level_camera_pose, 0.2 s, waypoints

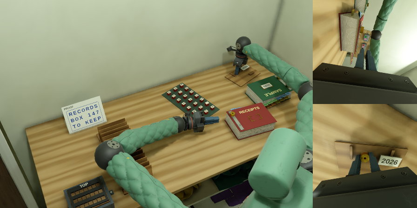R 506 1365 1693, 0 100 0, 49 0 87, 24. L 302 1286 1201, 99 0 16, 0 -100 1, 7. Base. Camera 1388, 0 70 72, 100 1 0
R626841673500600500549500587024 L575821550599500516500400501007 B500500500

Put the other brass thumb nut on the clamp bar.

R626838673500600500549500587000 L575821550599500516500400501008
